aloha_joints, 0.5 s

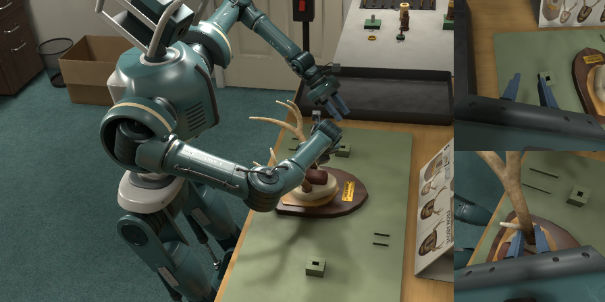R joints 71 3 -90 76 -79 63 -60, 375 159 98, -31 48 -82, 81 58 3, 21. L joints 38 94 -68 116 -114 18 15, 433 388 113, 65 -25 -72, -36 -93 0, 36. Torso joints 426. Base. Camera 629 -1127 1118, -30 75 -60, 95 30 -10
[0.658, 1.634, -1.187, 2.033, -1.982, 0.319, 0.257, 0.33, 1.237, 0.048, -1.567, 1.334, -1.386, 1.102, -1.050, 0.19, 0.426, 0.000, 0.000, 0.000]

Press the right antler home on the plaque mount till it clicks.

[0.660, 1.629, -1.182, 2.028, -1.967, 0.327, 0.244, 0.33, 1.212, 0.041, -1.592, 1.294, -1.396, 1.109, -1.073, 0.00, 0.425, 0.000, 0.000, 0.000]
